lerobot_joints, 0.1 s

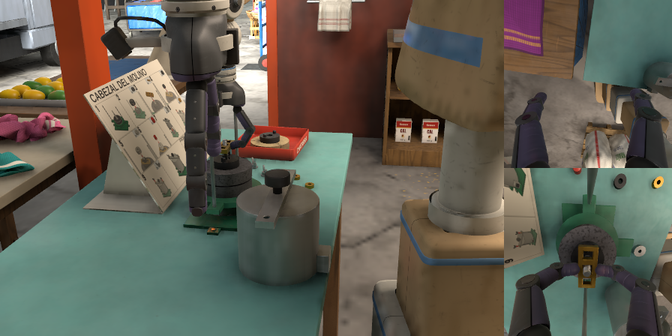R joints 92 28 -116 84 -65 4 -23, 426 -264 141, 0 0 -100, -98 19 0, 21, tips 0 -20 129, 0 18 130. L joints 121 44 -114 101 -84 21 -126, 392 339 328, 0 0 -100, 0 -100 0, 126, tips 0 75 146, 0 -74 147. Torso joints 603. Base. Camera 327 846 522, 4 -93 -36, -100 -3 -3
{"right_j1.pos": 91.5, "right_j2.pos": 27.6, "right_j3.pos": -115.8, "right_j4.pos": 83.5, "right_j5.pos": -65.1, "right_j6.pos": 3.8, "right_j7.pos": -22.7, "right_grip.pos": 16, "right_thumb_x.pos": 0.0, "right_thumb_y.pos": -19.7, "right_thumb_z.pos": 129.4, "right_index_x.pos": 0.0, "right_index_y.pos": 17.6, "right_index_z.pos": 129.7, "left_j1.pos": 120.8, "left_j2.pos": 43.9, "left_j3.pos": -114.1, "left_j4.pos": 101.3, "left_j5.pos": -83.6, "left_j6.pos": 20.6, "left_j7.pos": -125.9, "left_grip.pos": 100, "left_thumb_x.pos": 0.0, "left_thumb_y.pos": 74.6, "left_thumb_z.pos": 146.0, "left_index_x.pos": 0.0, "left_index_y.pos": -74.0, "left_index_z.pos": 146.6, "t1.pos": 602.9, "forward.pos": 0.0, "left.pos": 0.0, "turn_left.pos": 0.0}

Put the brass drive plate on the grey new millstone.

{"right_j1.pos": 89.0, "right_j2.pos": 26.8, "right_j3.pos": -116.4, "right_j4.pos": 81.4, "right_j5.pos": -63.1, "right_j6.pos": 2.6, "right_j7.pos": -23.7, "right_grip.pos": 5, "right_thumb_x.pos": 0.0, "right_thumb_y.pos": -12.7, "right_thumb_z.pos": 126.0, "right_index_x.pos": 0.0, "right_index_y.pos": 6.6, "right_index_z.pos": 124.6, "left_j1.pos": 120.8, "left_j2.pos": 43.9, "left_j3.pos": -114.1, "left_j4.pos": 101.3, "left_j5.pos": -83.6, "left_j6.pos": 20.6, "left_j7.pos": -125.9, "left_grip.pos": 100, "left_thumb_x.pos": 0.0, "left_thumb_y.pos": 74.6, "left_thumb_z.pos": 146.0, "left_index_x.pos": 0.0, "left_index_y.pos": -74.0, "left_index_z.pos": 146.6, "t1.pos": 602.9, "forward.pos": 0.1, "left.pos": -0.1, "turn_left.pos": 0.0}
